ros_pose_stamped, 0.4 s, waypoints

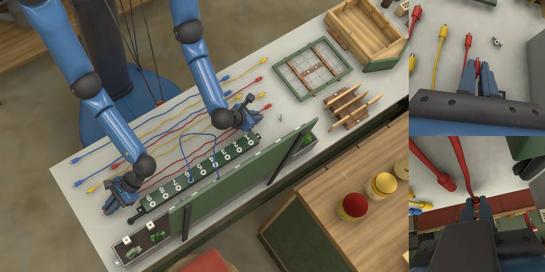R 565 -340 34, 8 -73 -68, 100 4 7, 12. L 559 289 35, 7 74 -67, 100 -2 7, 12. Base. Camera 997 -347 1620, -28 25 -93, 56 83 6
right_pose: {position: {x: 0.5647, y: -0.3404, z: 0.0344}, orientation: {x: 0.644, y: 0.652, z: -0.252, w: 0.311}}
right_gripper: {position: 0.0122}
left_pose: {position: {x: 0.5592, y: 0.2885, z: 0.0354}, orientation: {x: -0.644, y: -0.650, z: -0.312, w: 0.257}}
left_gripper: {position: 0.0120}
base: {forward: 0.0000, left: 0.0000, turn_left: 0.000}

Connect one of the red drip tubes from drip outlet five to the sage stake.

right_pose: {position: {x: 0.4037, y: -0.3355, z: 0.0658}, orientation: {x: 0.674, y: 0.652, z: -0.059, w: 0.343}}
right_gripper: {position: 0.0004}
left_pose: {position: {x: 0.4041, y: 0.2849, z: 0.0666}, orientation: {x: -0.646, y: -0.679, z: -0.342, w: 0.065}}
left_gripper: {position: 0.0000}
base: {forward: -0.0004, left: 0.0000, turn_left: 0.000}
